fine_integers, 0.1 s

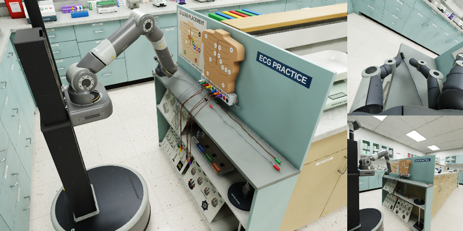R 608 432 828, 11 91 -41, 91 7 42, 21, tips 0 -23 176, 30 125 157, 0 21 179, -30 125 157. Base. Camera 4 -1159 1580, 33 76 -56, 91 -42 -2
60763,43204,82757,-13074,-18637,-13072,2125,0,-2340,17597,3034,12469,15701,0,2115,17856,-3034,12454,15711,0,0,0

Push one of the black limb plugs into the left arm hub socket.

60690,43203,81998,-12191,-19502,-12329,2109,0,-2364,17580,3034,12518,15652,0,2113,17870,-3034,12434,15774,1,1,-1
